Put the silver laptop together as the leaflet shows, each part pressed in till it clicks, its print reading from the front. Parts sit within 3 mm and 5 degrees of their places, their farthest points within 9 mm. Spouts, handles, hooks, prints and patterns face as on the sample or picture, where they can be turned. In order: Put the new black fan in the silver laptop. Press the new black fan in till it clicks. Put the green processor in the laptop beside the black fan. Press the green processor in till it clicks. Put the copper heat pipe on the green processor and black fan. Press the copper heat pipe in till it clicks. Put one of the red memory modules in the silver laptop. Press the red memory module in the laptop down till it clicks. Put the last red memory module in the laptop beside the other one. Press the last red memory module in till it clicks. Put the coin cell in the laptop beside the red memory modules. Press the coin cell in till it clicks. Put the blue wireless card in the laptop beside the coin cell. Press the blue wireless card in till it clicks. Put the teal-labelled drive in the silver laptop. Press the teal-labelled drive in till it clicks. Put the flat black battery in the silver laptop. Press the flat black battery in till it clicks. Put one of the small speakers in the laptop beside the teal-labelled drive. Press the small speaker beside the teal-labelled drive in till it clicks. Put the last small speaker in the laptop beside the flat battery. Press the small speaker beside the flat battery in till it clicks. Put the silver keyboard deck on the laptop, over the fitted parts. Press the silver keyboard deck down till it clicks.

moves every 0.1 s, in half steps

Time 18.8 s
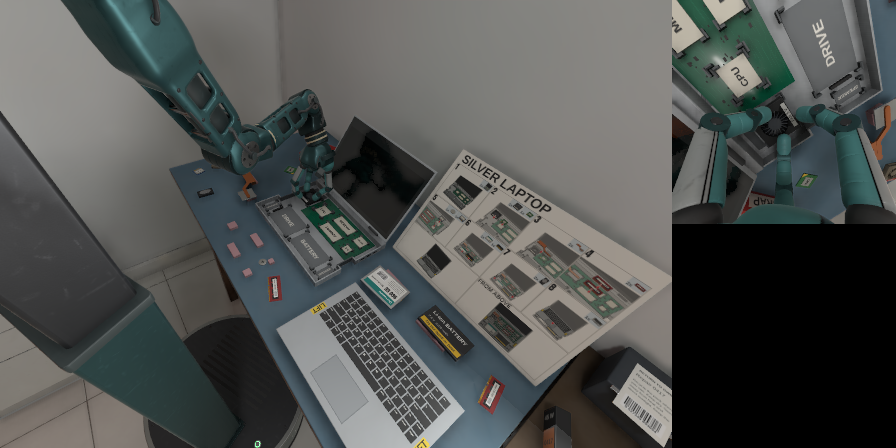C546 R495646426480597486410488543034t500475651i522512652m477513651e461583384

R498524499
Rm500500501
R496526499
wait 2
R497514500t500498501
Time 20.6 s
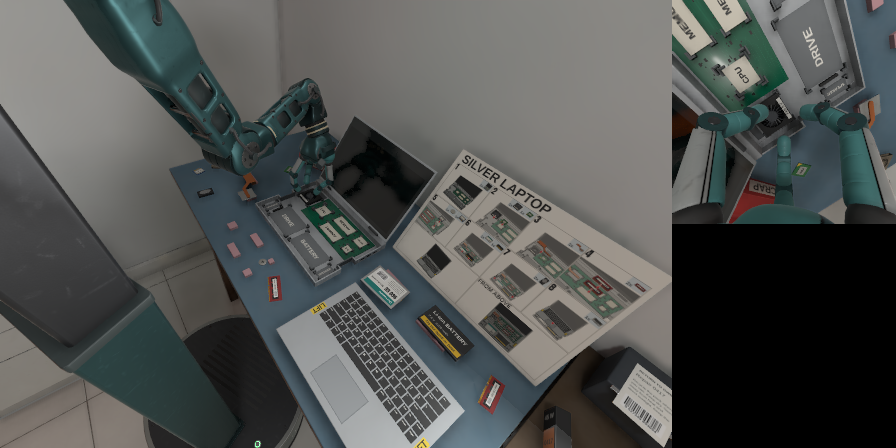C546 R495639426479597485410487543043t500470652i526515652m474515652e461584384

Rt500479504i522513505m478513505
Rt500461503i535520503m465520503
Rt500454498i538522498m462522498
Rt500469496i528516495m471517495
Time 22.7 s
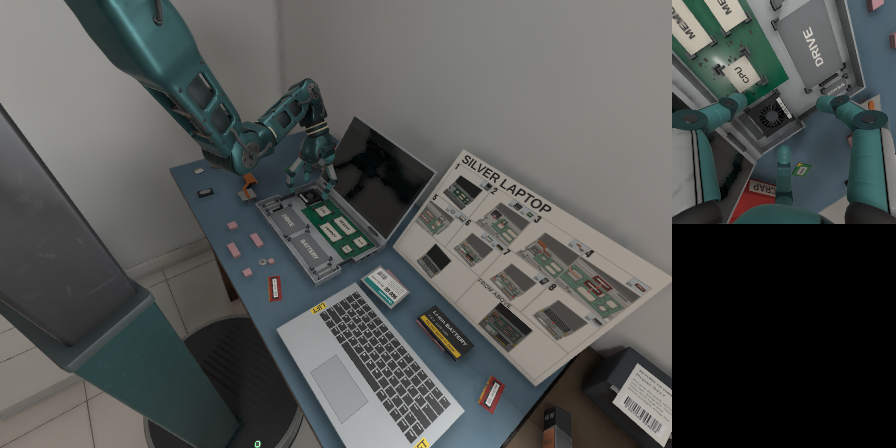C546 R495639426479597485410487543084t500444653i543525653m461523652e461584384

Rt500508500i490494491m510494487
Rt500510498i490494486m504498493
Rt500512493i496498493m504498493
Rt500512490i497498494
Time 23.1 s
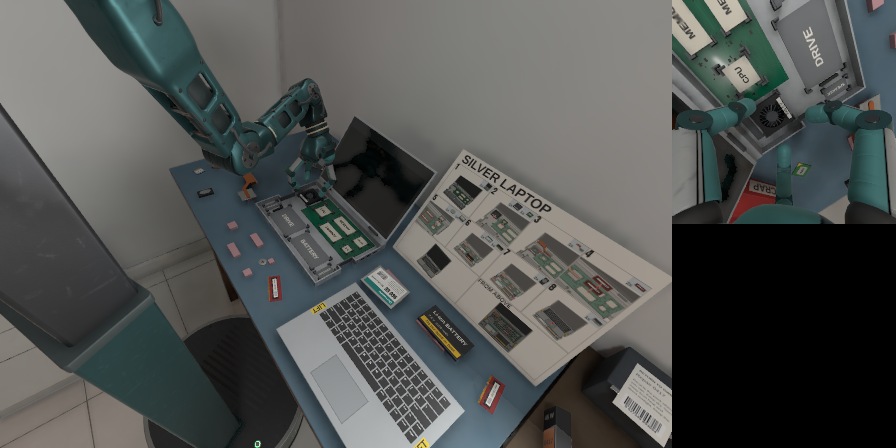C546 R495639426479597485410487543059t500457650i530517641m470517640e461584384

Rt500511487i498499496
Rt500506496i498499497m501499499
Rt500497504i498499498m501499499
Rt500498503m500500499
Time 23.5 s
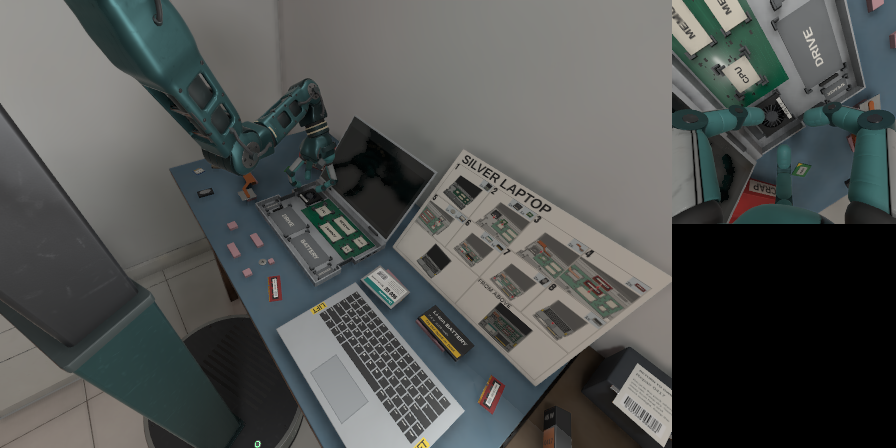C546 R495639426479597485410487543050t500466642i528516638m472516637e461584384

Rt500502495
Rt500502496i499499499m501500500
Rt500501496i500500499m500500501
R498500503500498500500t500501499m501499500
R486502525506488495500t500502497m499500500
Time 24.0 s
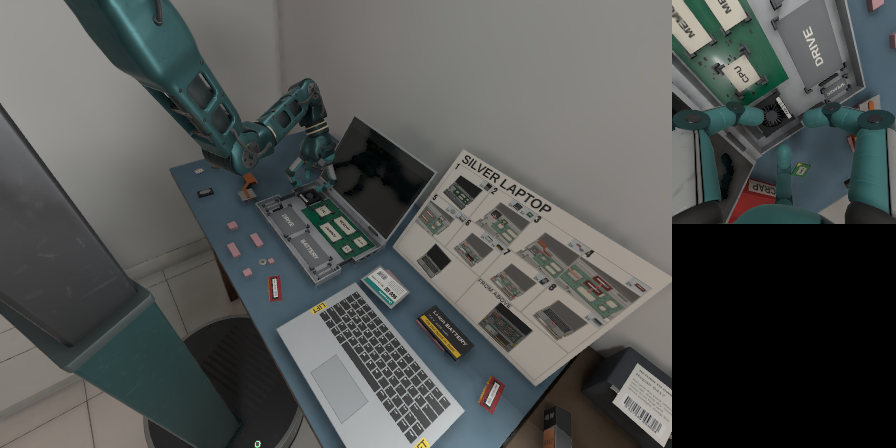C546 R495639427479597485410487541048t500467639i528516636m473516637e461584384

R472504551513474490500
R457506570517462488500
R452510581517456488500
R450512587517454488500
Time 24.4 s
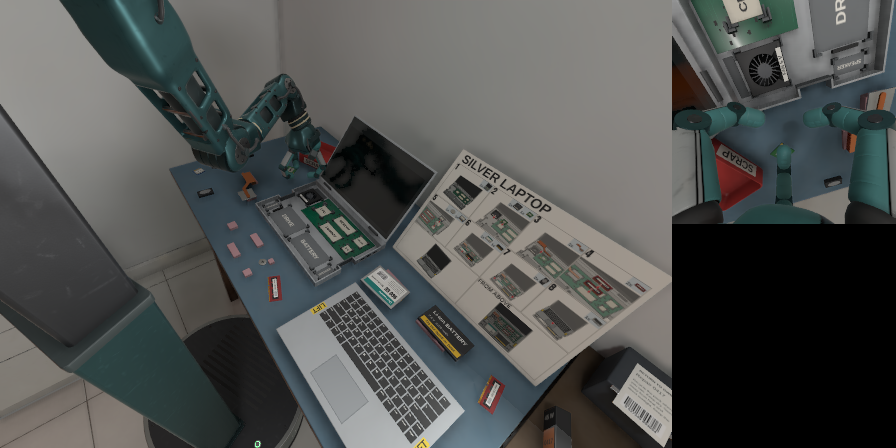C546 R487641442491599492401492514048t500468637i528516636m472516637e455584386

R450512587517456488500
R455514576513460490500
R465516564510466493500
R480520537506480495500
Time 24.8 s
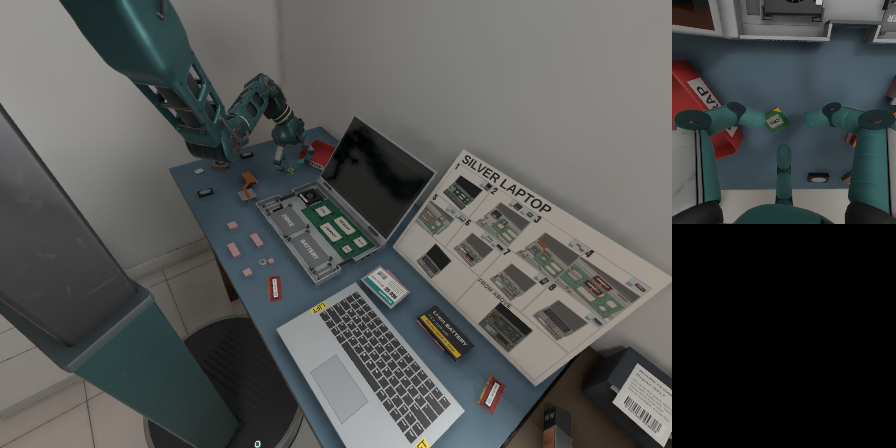C546 R478644457499600499401499486048t500468637i528516636m472516637e451582390

R492520514
R500514500
R501508498
R501506498
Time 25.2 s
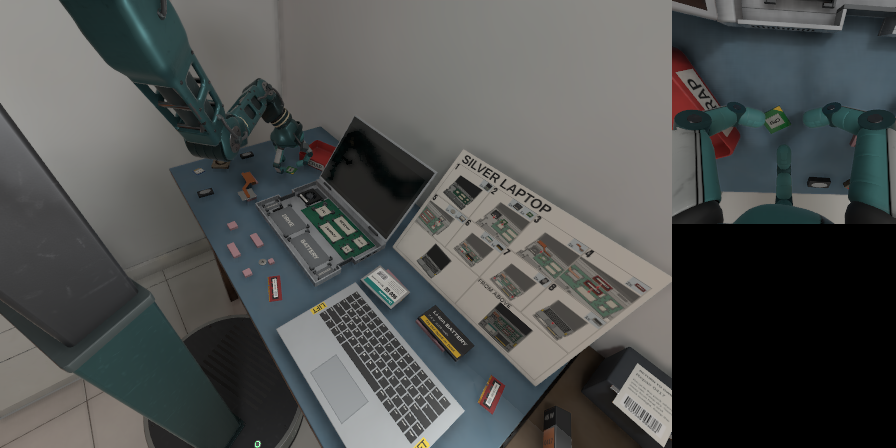C546 R478647458500600500401500485048t500468637i528516636m472516637e450582391

R500502500
hold
hold
R500512500
R500522497
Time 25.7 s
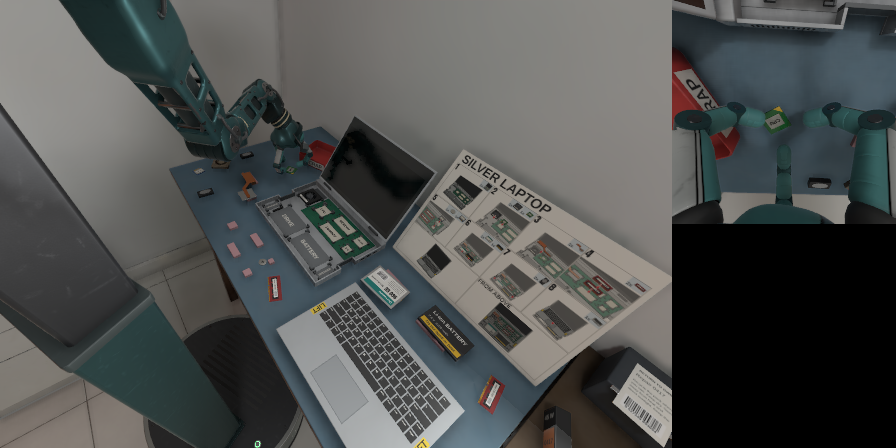C546 R478648458500600500401500486048t500468637i528516636m472516637e450582391

R500526497
R500524500
R500518500
R500512500
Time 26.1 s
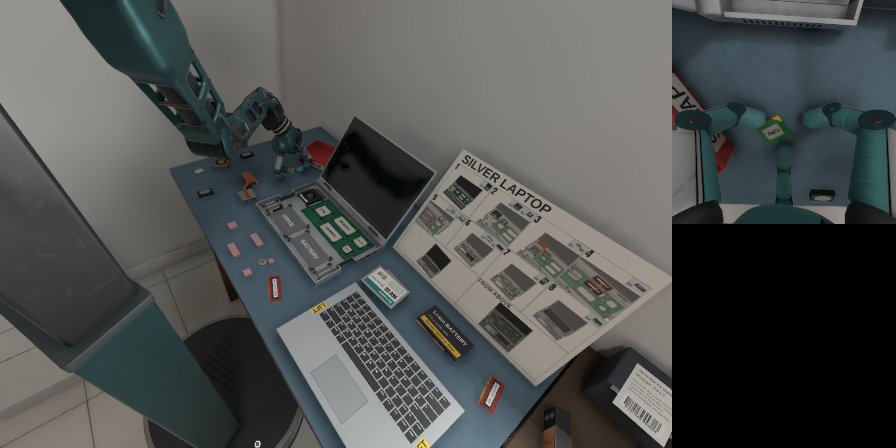C546 R478653458500600500401500486048t500468637i528516636m472516637e450582392

hold
hold
hold
Rt500504500i495497500m505497500
Rt500510500i490494500m510494500
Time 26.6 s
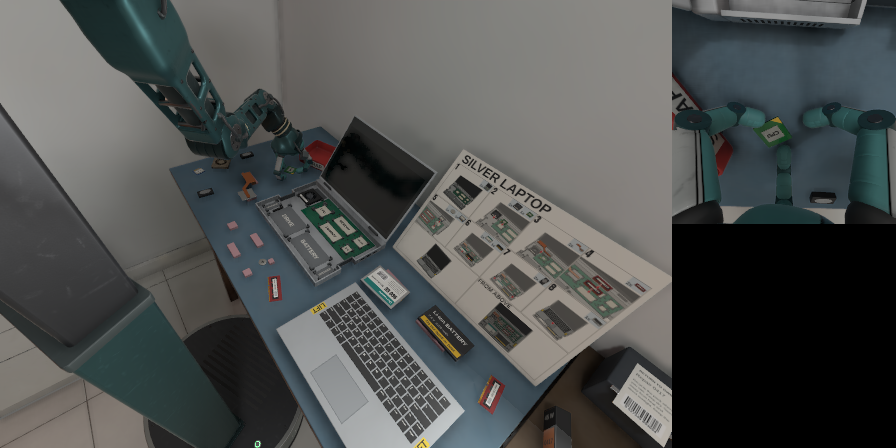C546 R478653458500600500401500486046t500469637i527516636m472516636e450582392

Rt500510500i490494500m510494500
Rt500511500i491495500m510494500
Rt500502497i501500499m503498497
Rt500504495i500500497m506496494
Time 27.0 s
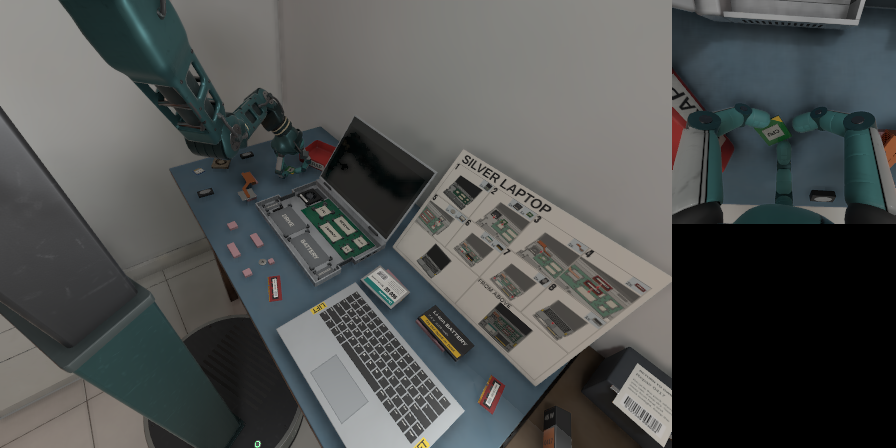C546 R478653458500600500401500486033t500473640i517510636m476514639e450582392

Rt500505493i499499496m509495492
Rt500506496
Ri498499499m508495496
hold
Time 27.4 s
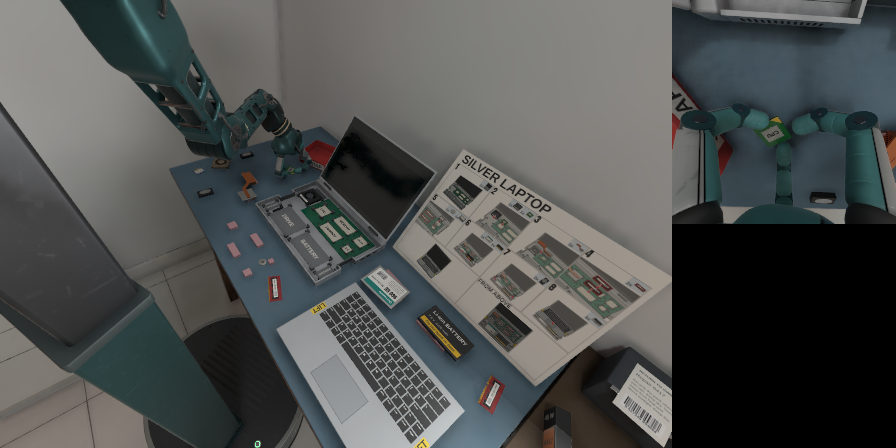C546 R478654458500600500401500486033t500472637i516509633m476514637e450582392

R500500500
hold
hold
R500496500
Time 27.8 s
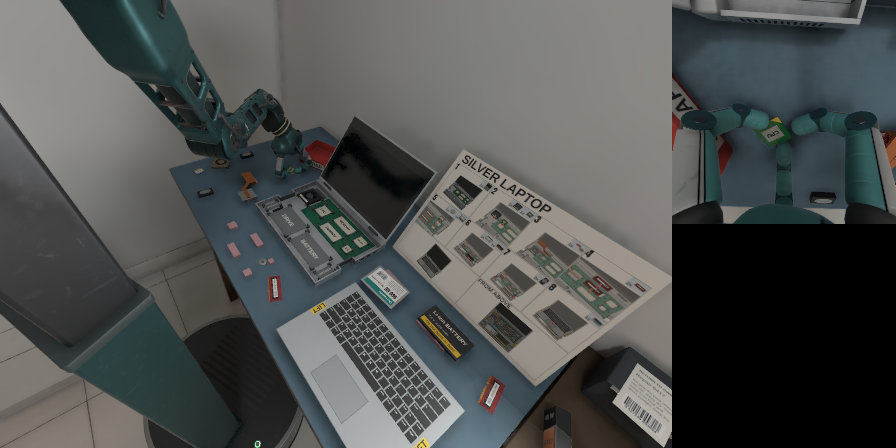C546 R478653458500600500401500486033t500472637i516509633m476514637e450582392

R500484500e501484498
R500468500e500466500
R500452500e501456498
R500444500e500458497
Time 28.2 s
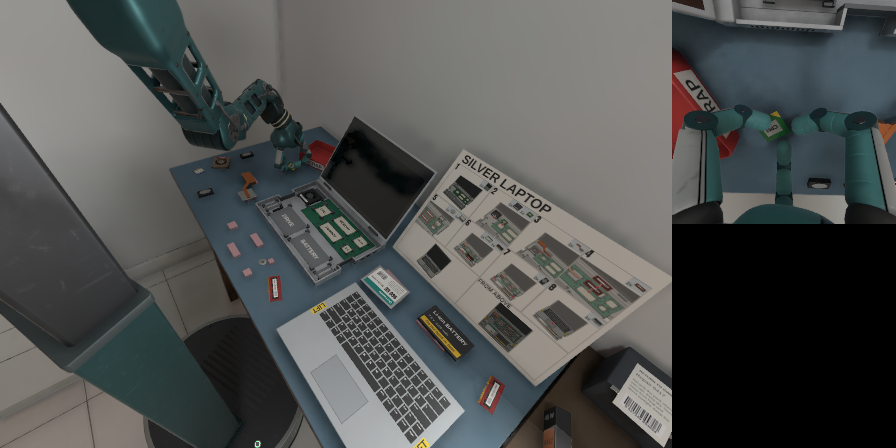C546 R478646458500600500401500486026t500477635i516509633m481511634e450576392

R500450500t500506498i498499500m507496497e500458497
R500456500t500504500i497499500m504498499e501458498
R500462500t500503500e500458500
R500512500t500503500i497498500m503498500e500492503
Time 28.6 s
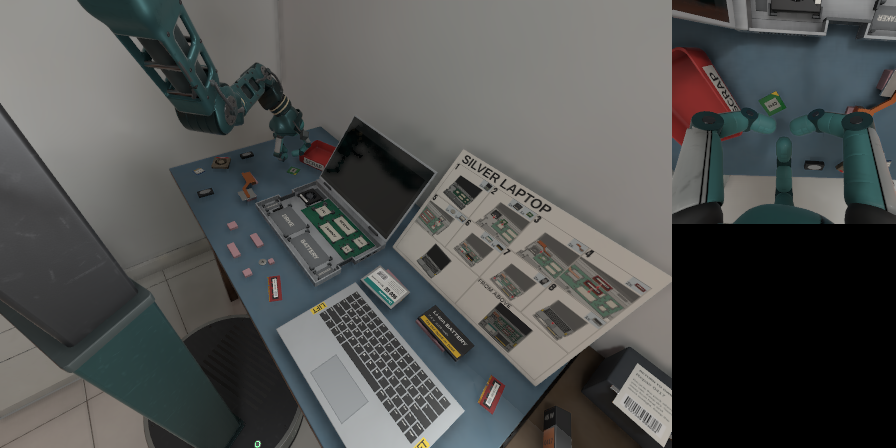C546 R478637458500600500401500486017t500481634i514508633m486508633e450568391

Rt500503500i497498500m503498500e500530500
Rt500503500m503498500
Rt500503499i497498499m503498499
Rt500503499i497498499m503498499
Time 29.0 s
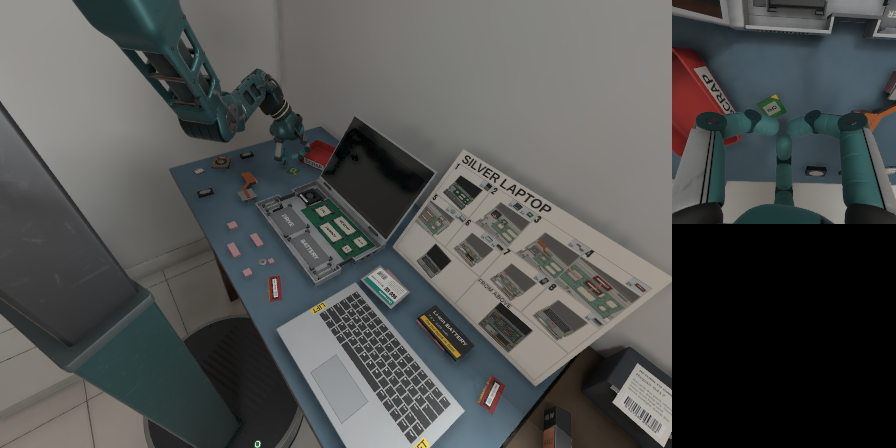C546 R478641458500600500401500486010t500485634i511506633m489506633e450571391

R504504498t500502500i498499500m501499500
R512516497500502500500t500495502i505503502m495503502
R515524496500504500500t500486503i515508504m486508504
R511524498t500482504i518510504m483510504
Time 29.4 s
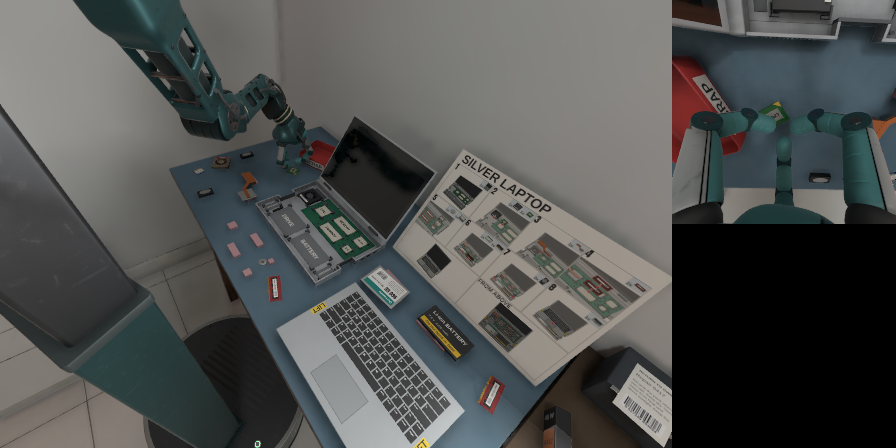C546 R480644457500600500401500487025t500477636i517510635m483510635e451571392

R504520498
R500514500
R498508499m497502500
hold
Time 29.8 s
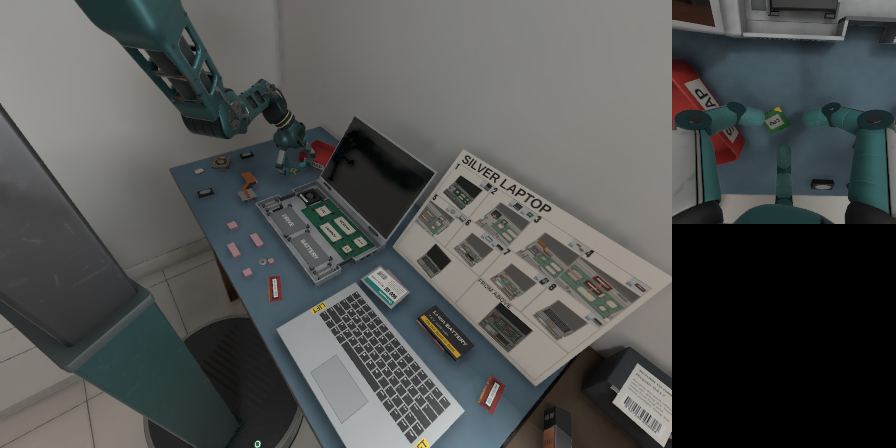C546 R480647457500600500401500487047t500467638i528516637m473516637e452570393

Rt500500499
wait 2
R500512500t500500499
R500524500
R500526500
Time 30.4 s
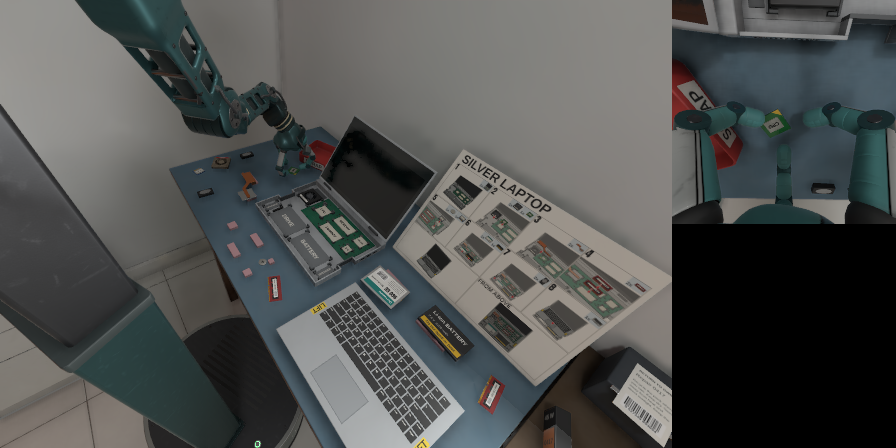C546 R480650457500600500401500487048t500468636i528516637m472516636e452570394

R499522502
R500518500
R500512500
R500506500
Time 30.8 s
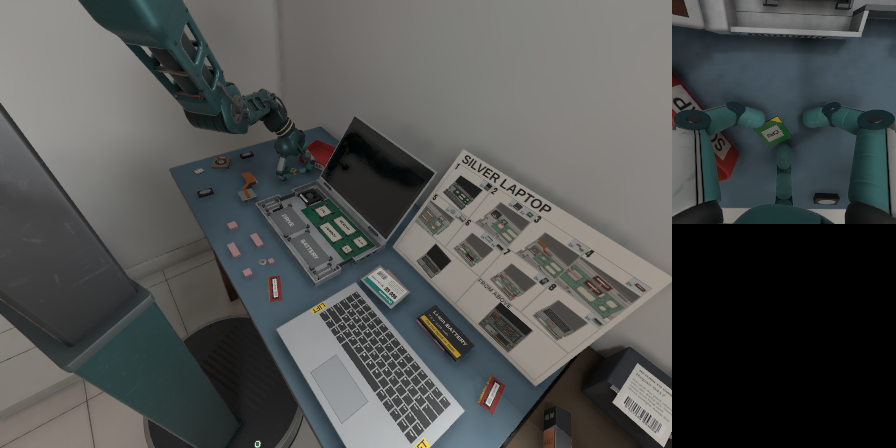C546 R480653457500600500401500487048t500468636i528516637m472516636e452569396

hold
hold
Rt500502500i497499500m502499500
Rt500508500i493496500m507496500
Rt500511500i490494500m510494500
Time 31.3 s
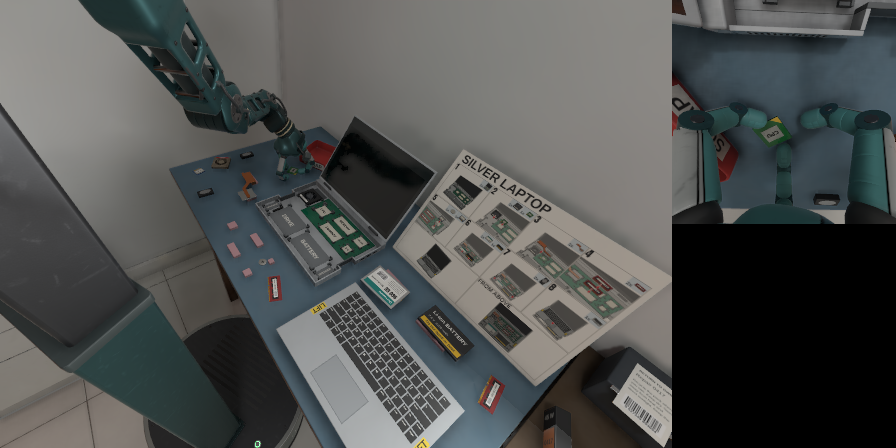C546 R480654457500600500401500487039t500472636i524514637m476514636e452569396

Rt500510500i490494500m510494500
Rt500501499i500500499m502499499
Rt500502497i500500498m504497496
Rt500505495i499499497m507496494
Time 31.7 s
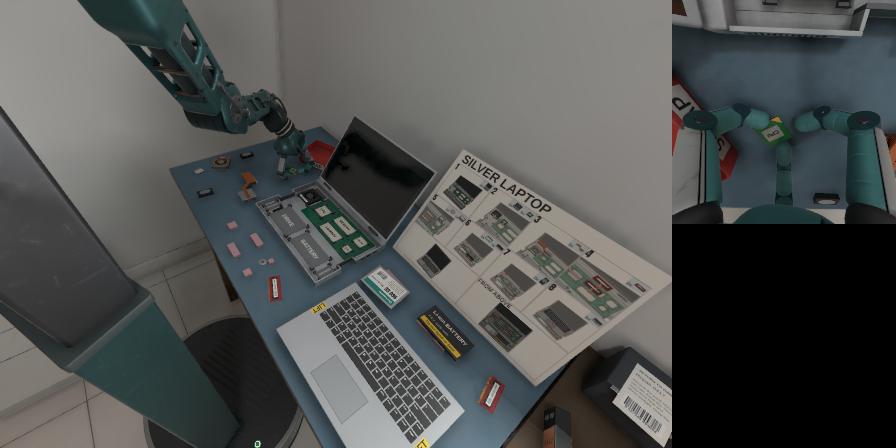C546 R480653457500600500401500487035t500472637i520511635m476514637e452569396

R500502500500500500500i497498497m508496495
hold
hold
hold
R502490501e500490500
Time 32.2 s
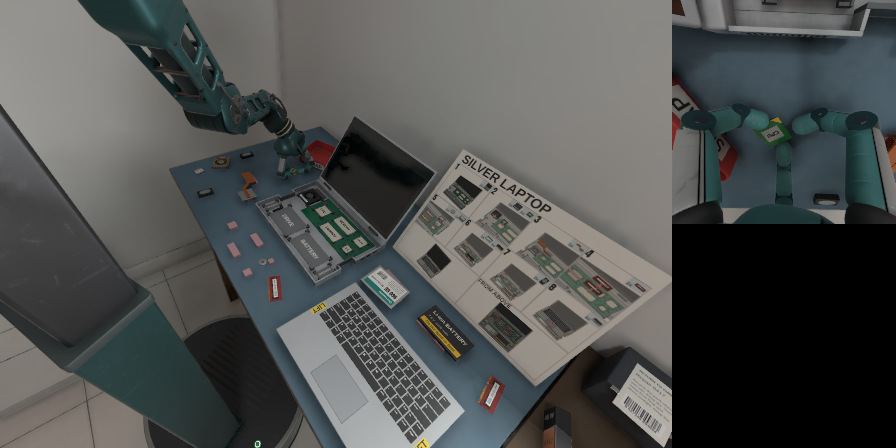C546 R480654457500600500401500487033t500472637i517510633m476514637e452569396

R502474501e500474500
R500460500e501462498
R498458499e500456500
R498466499e502460501
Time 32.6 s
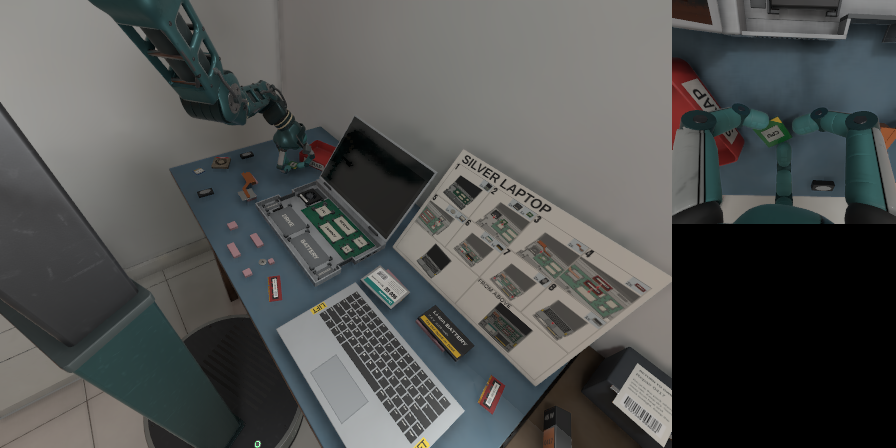C546 R480647457500600500401500487033t500472637i517510633m476514637e452562395

R500480500e500476503
hold
hold
R507500490510516500500
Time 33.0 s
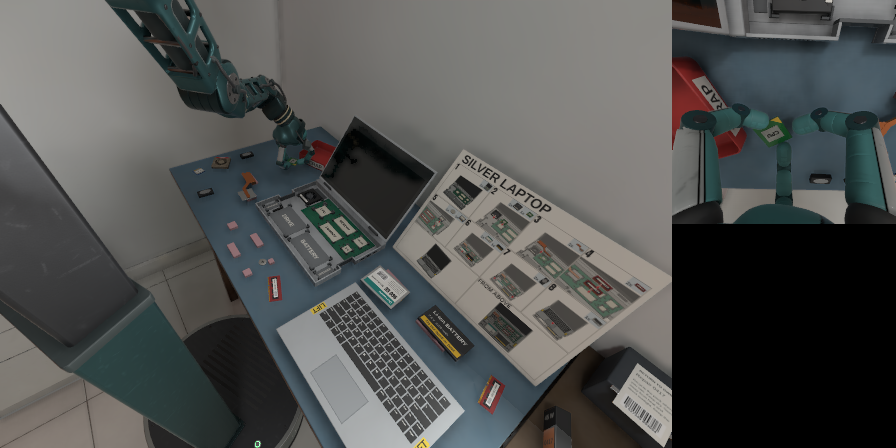C546 R480644457500600500401500487033t500472637i517510633m476514637e452559396

R516500479522534501500
R521502466530550503500
R524500461534558501500
R526500455533564502500
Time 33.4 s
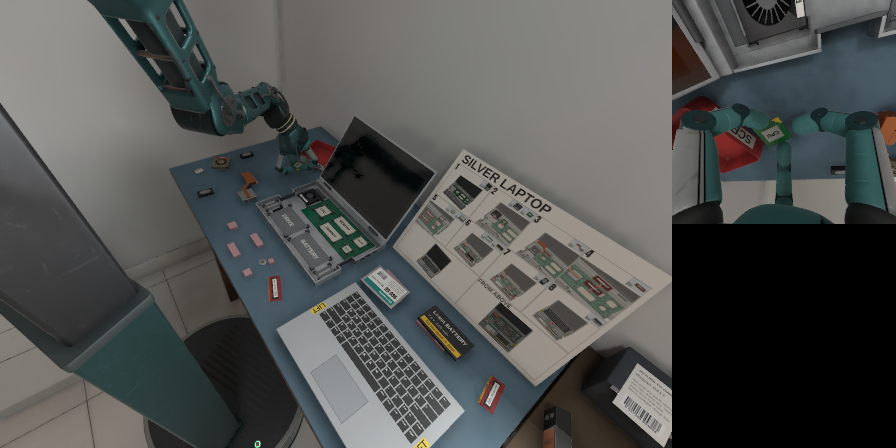C546 R484644452502598519402498519033t500472637i517510633m476514637e451565384

R528500453532568504500
R530500450530572507500
R531500448524574508500
R532500447517576510500
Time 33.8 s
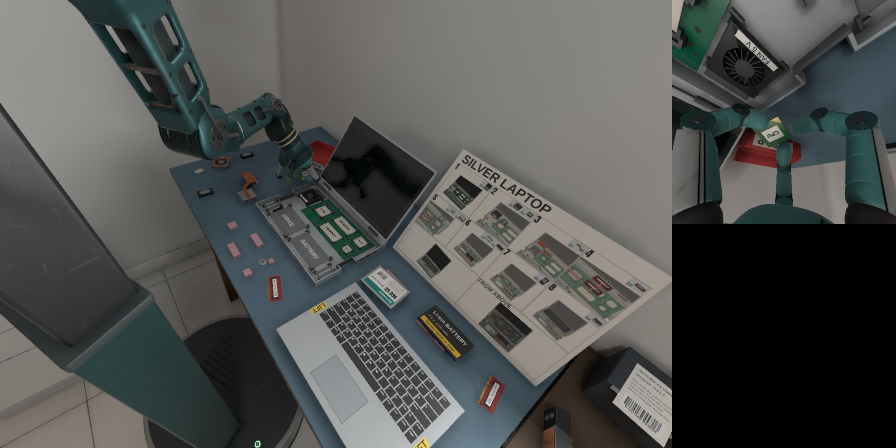C546 R490644442513592536424486563033t500472637i517510633m476514637e450569372

R534498448511576516500
R534500448504574518500
R533500450499574522500
R532500451494572525500
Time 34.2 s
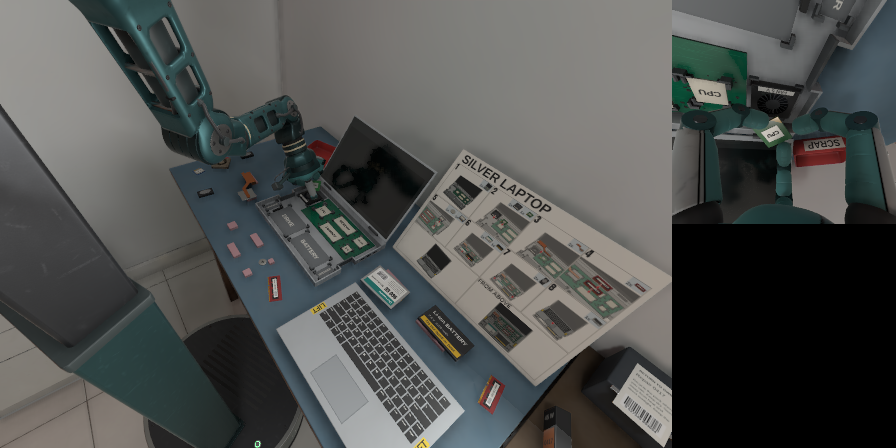C546 R497644431520593531470475592033t500472637i517510633m476514637e453569371

R532500454490570527500
R530502457486564529500
R527502460486560529500
R522504464487552528500
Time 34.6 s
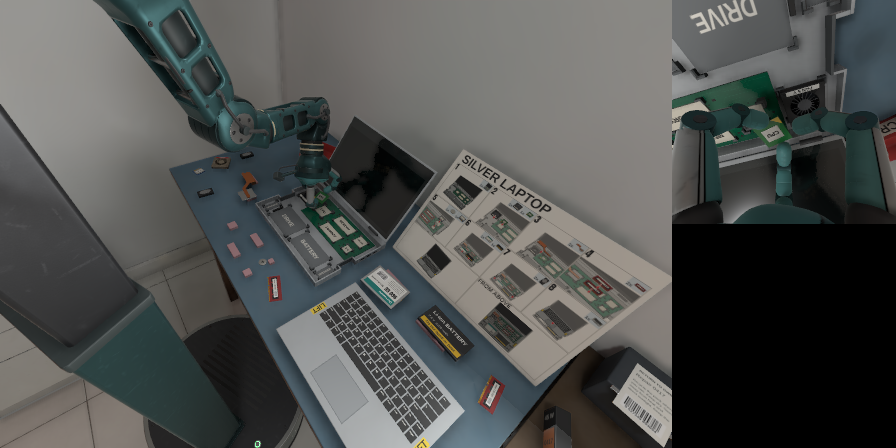C546 R503644421512598515521482596033t500472637i517510633m476514637e463565378

R517506470488540523500
R510512483493522512500
R504516495
R498516499
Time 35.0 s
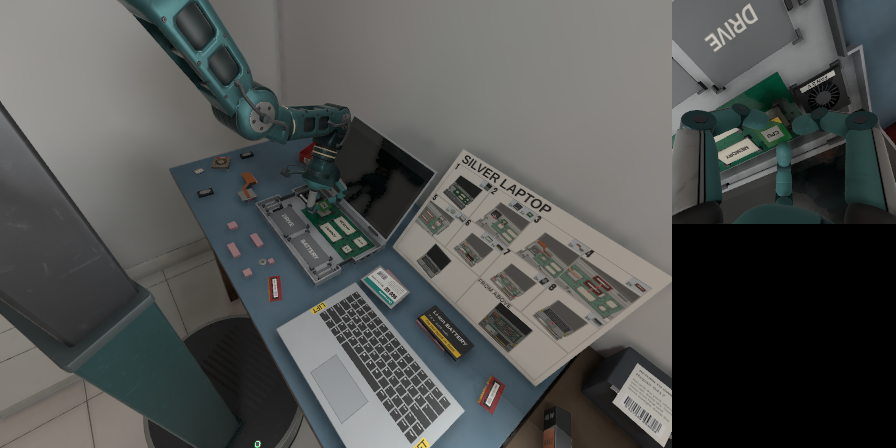C546 R505647417504600509541490591033t500472637i517510633m476514637e470562382

R499510502500500500500
hold
hold
hold
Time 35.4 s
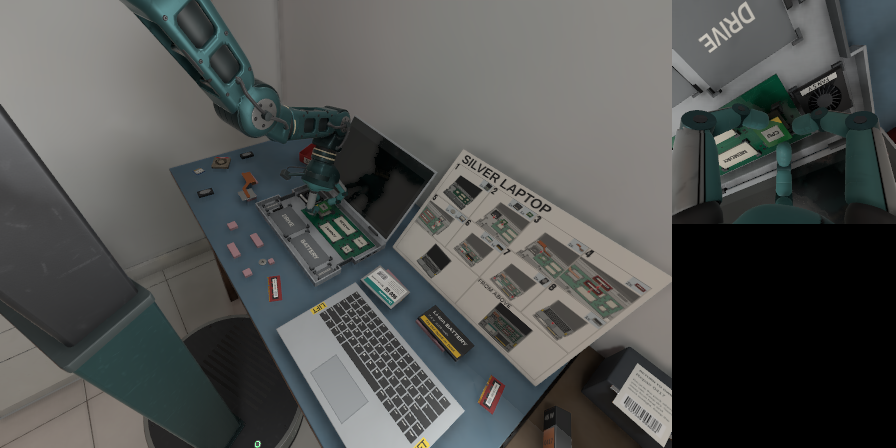C546 R505648417503600509541490591033t500472637i517510633m476514637e471561383

R498504499
R496508499
R497510500
R500508500
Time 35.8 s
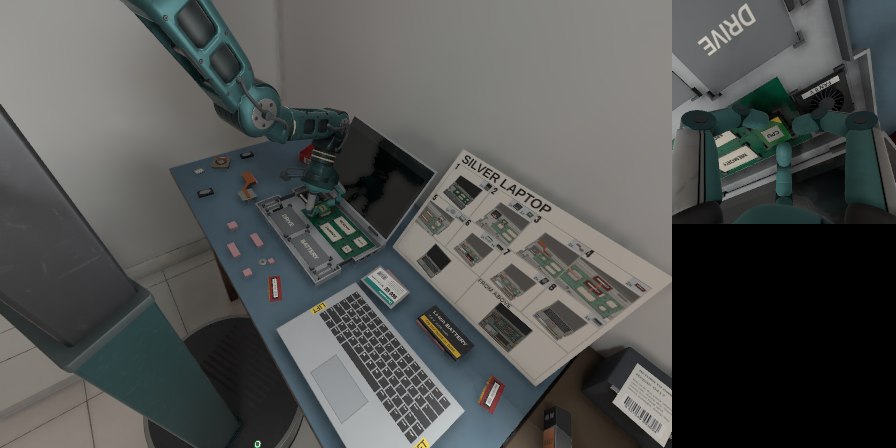C546 R505650417503600509541491591033t500472637i517510633m476514637e471561383

R502504501
R500502500
hold
hold
R500500500t500503498m504498498
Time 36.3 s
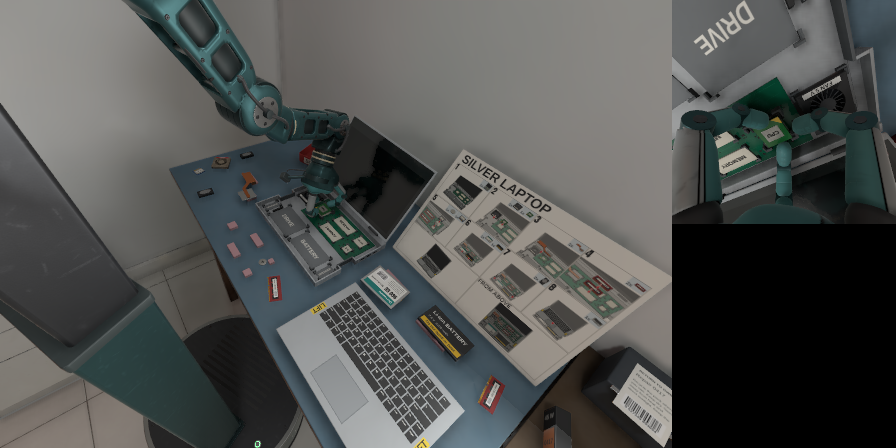C546 R505650417504600509541490591033t500472637i517510633m476514637e472561384

Rt500501500m501500500
Rt500499500i501501500m499501500
Rt500498500i502501500m498501500
Rt500497500i503502500m497502500
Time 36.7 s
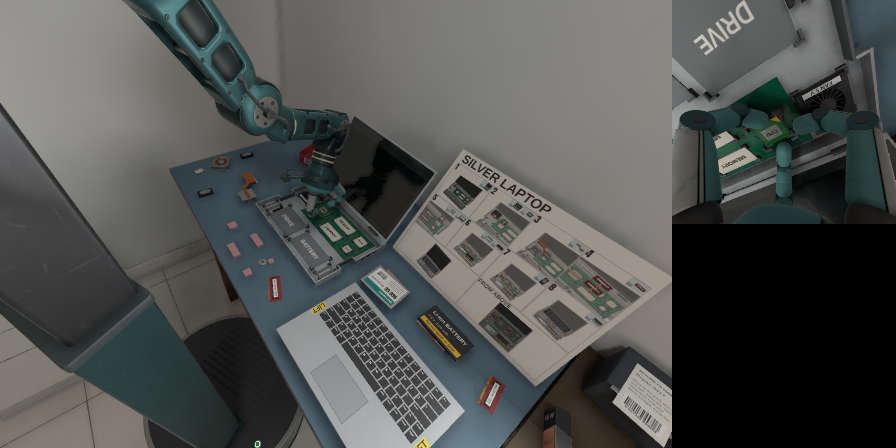C546 R505650417504600509541490591036t500471637i518510633m475515637e472561384

Rt500497500i507504502
Ri507504503m499501500
Ri506504503
R500498500
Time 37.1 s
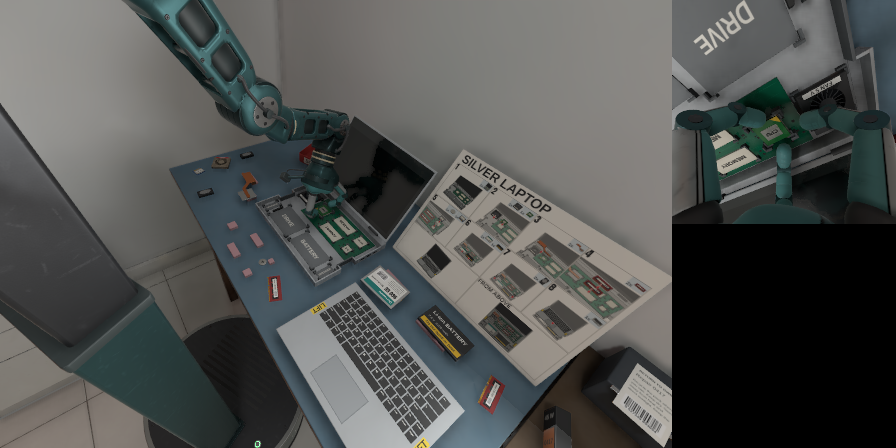C546 R505650417504600509541490591044t500469637i525514636m473516637e472560384

R500494500i502501501
R500494500t500501500
hold
hold
